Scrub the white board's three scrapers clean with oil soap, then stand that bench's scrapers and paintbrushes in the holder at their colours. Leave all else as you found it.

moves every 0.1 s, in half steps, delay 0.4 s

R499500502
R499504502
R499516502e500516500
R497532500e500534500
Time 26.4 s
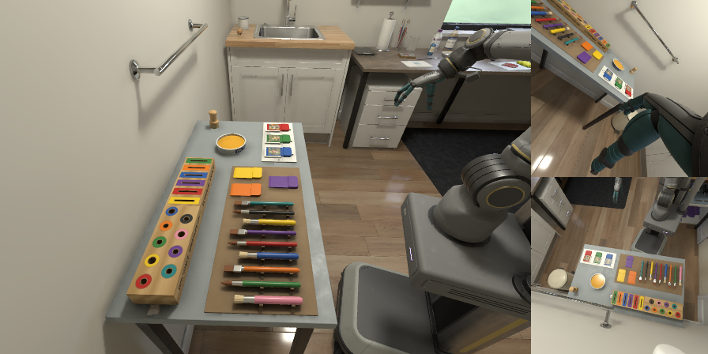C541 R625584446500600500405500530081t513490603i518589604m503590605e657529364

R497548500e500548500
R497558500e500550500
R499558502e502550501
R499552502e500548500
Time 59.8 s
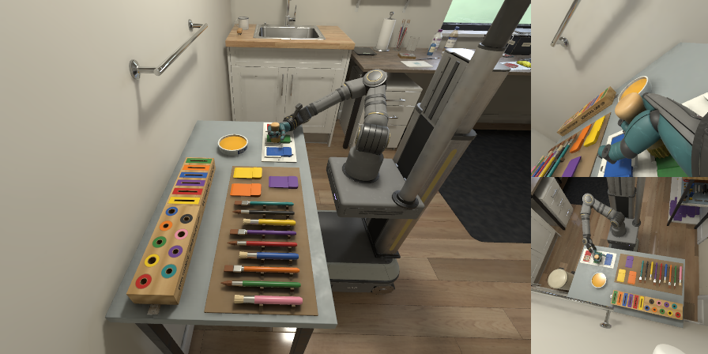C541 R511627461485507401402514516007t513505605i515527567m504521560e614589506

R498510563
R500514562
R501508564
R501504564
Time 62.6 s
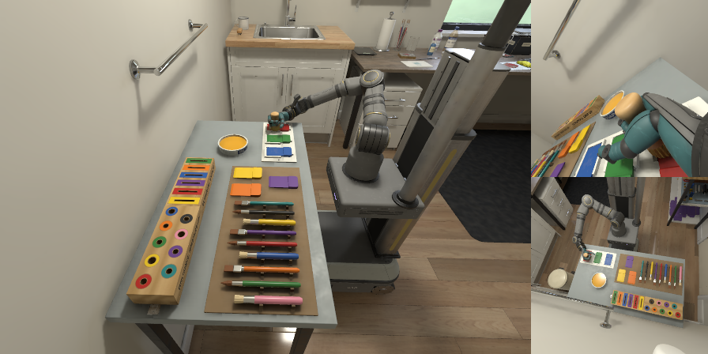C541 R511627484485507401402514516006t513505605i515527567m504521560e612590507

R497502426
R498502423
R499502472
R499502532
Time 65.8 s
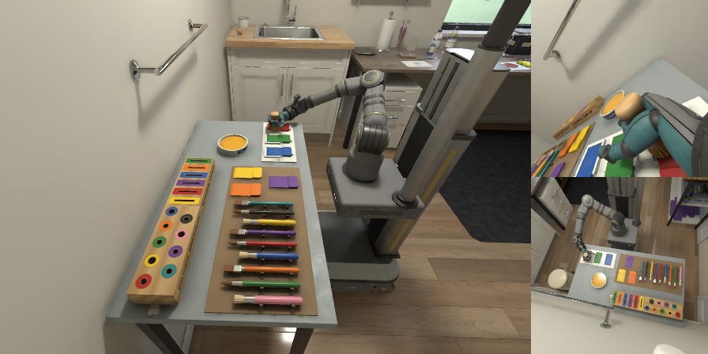C541 R511627483485507401402514516006t513505605i515527567m504521560e612589506

hold
R498502501
hold
hold
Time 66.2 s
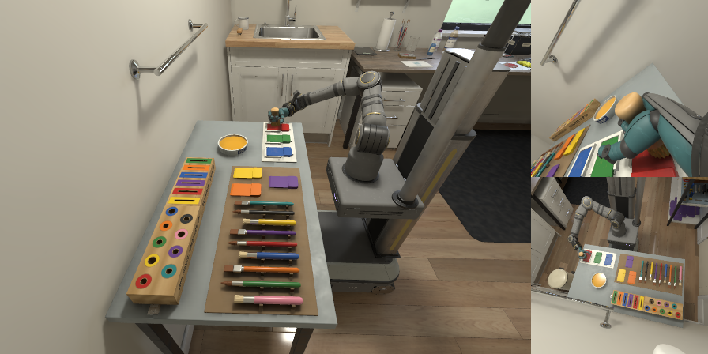C541 R512627494485507401402514516006t513505605i515527567m504521560e610591508

R486490500499502498500
R466476498499506498500
R437468498500510500500
R412470497500516500500
R395478499502520499500
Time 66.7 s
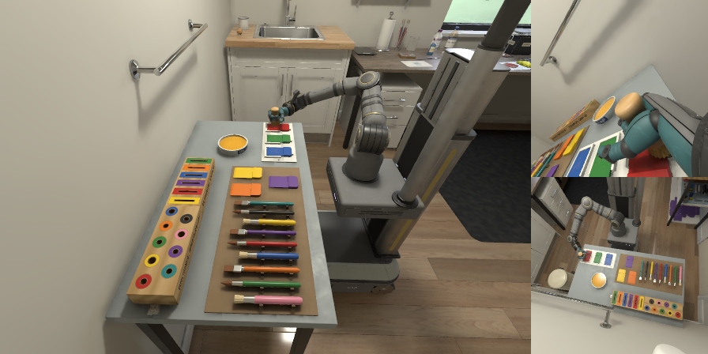C541 R511627494485507401402514516006t513505605i515527567m504521560e610591508

R386486500501522497500
R384492501501522497500
R384494501499522498500
R383498500502522499500
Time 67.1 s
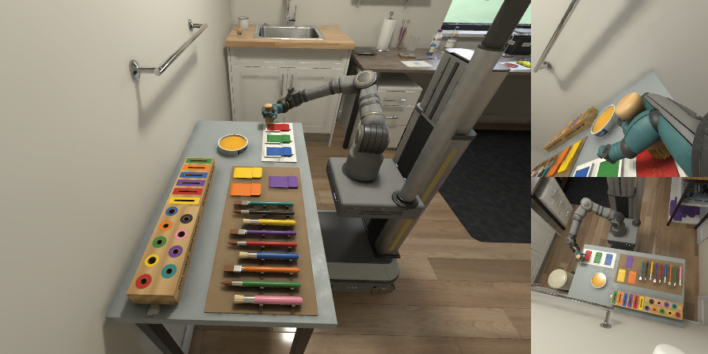C541 R499622495478507403404515523006t513505605i515527567m504521560e602591508

R383500500502522499500
R383506500502524499500
R385508499502524499500
R387512499502522499500
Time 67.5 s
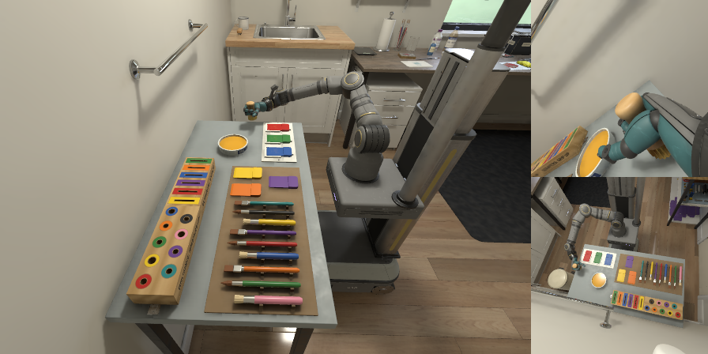C541 R477620495466508406408516535006t513505605i515527567m504521560e588593507

R392516499502522499500
R409522499502518499500
R433526500500514500500
R462520501
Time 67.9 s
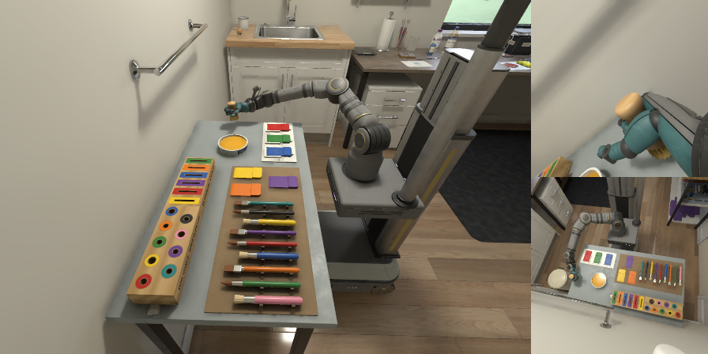C541 R455621495454509412413516547006t513505605i515527567m504521560e572598503

R484512501
R496502501
hold
hold
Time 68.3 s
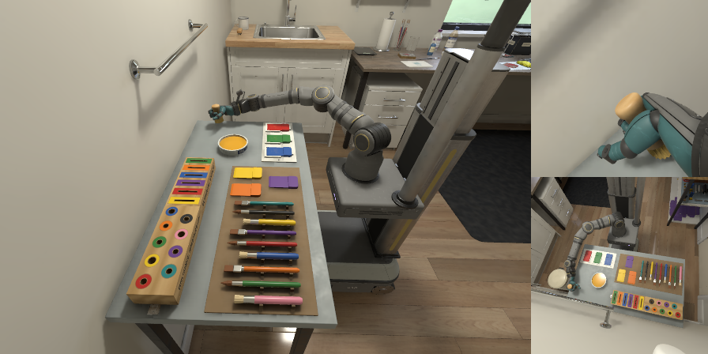C541 R440625495446509416418516555006t513505605i515527567m504521560e560605497

R500510500
R500518500
R500522500
R500518500502500499500
hold
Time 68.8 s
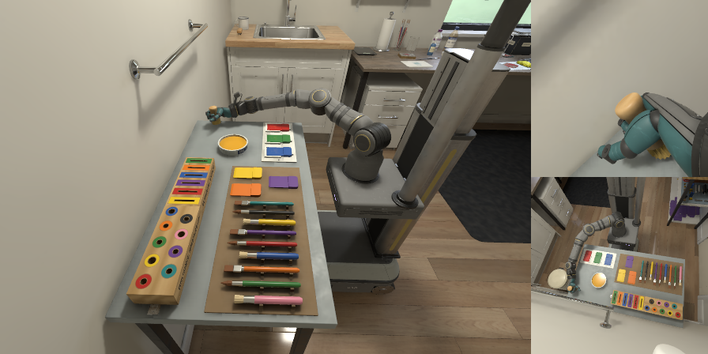C541 R439626495445509417419516556006t513505605i515527567m504521560e560606497

hold
hold
hold
Rm500500499
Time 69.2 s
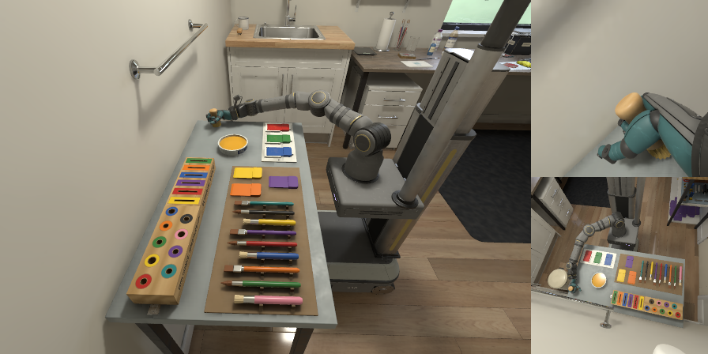C541 R438630495445509417419516556006t513505605i515527567m504521560e560608497

Ri500499500m500500501
Rt500499500i500501501m500501501
Rt500498500m500502501
Rt500497500i501502501
Rt500496500i501502504m500503504
Rt500490500i504523530m500521528
Rt500488499i505543536m500550540
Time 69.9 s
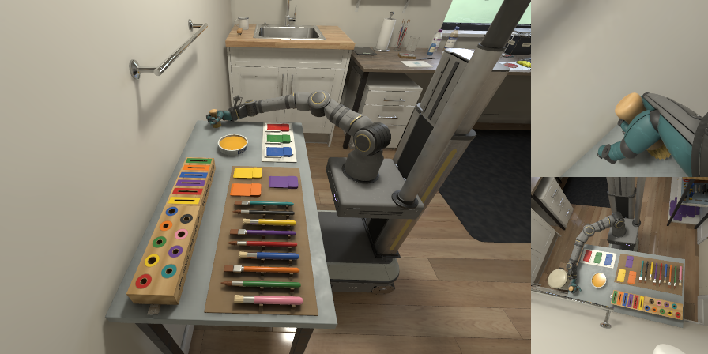C541 R439630495445510417419516556007t513505605i515527568m504521562e560608497

Rt500492499i504545528m501554534
Ri501528508m501532514
Ri500513501m501515503
Ri500506500m500505501
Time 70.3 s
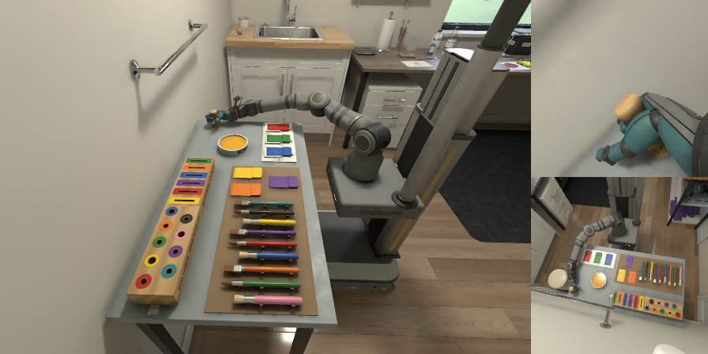C541 R439630495445510417419516556024t513497605i517536588m504531579e560608497

R507498510t500501500m500505501
R519494529t500502501i500502500
R531482544t500503501
R537464553t500504500i500501500
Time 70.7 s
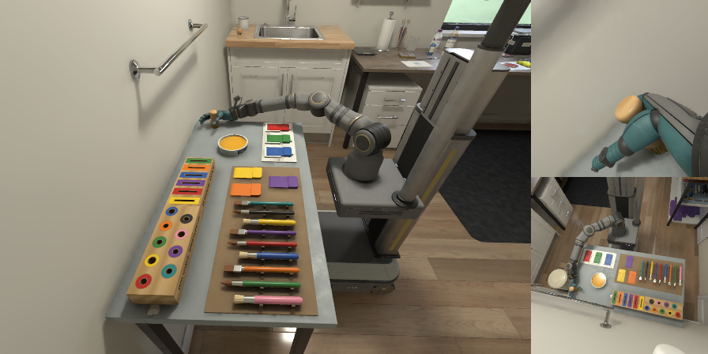C541 R439630495445510417419516556071t513492604i520575605m505575604e560607497

R534440549t500505500m500501500
R527420542t500505500
R521418522501496502500
R518432495508490505500
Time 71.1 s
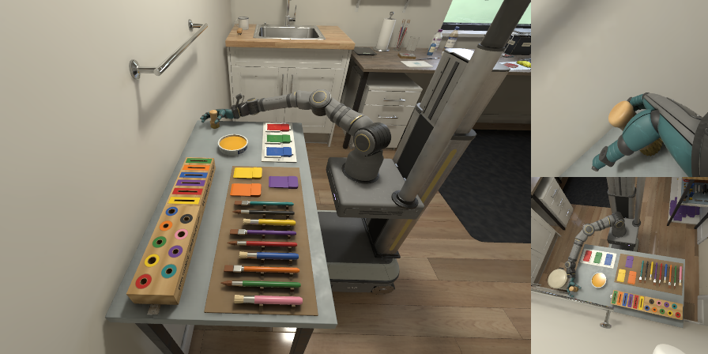C541 R442628501445510417419516556072t513494605i520578606m505578605e563605499

R519454471515482509500
R522470457521476515500
R523482451525472517500
R525488450525470517500
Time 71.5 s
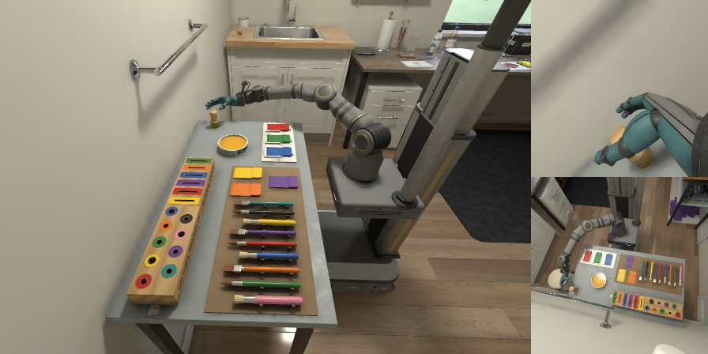C541 R447616507445510417418516556067t513499605i520578606m505579605e565600499

R526494448527470516500
R527496447527470516500
R527496447528470518500
R526496448528468518500
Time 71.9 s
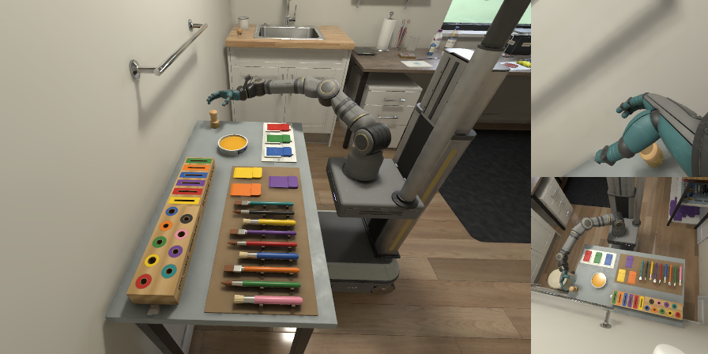C541 R452609499458518411410501543067t513499605i520578606m505579605e567596499

R526498448527468516500
R524500446527470516500
R526500445525470517500
R526500445525470517500e500496500
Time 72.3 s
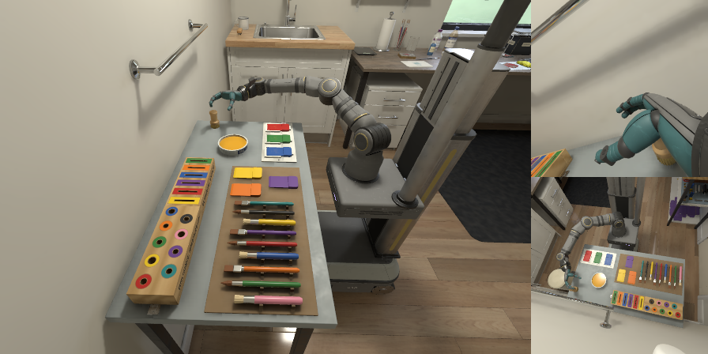C541 R457609489473530409404485524067t513499605i520578606m505579605e568595499

R527502447527470516500
R527504447527470516500
R527502447528470518500
R526504445528468518500
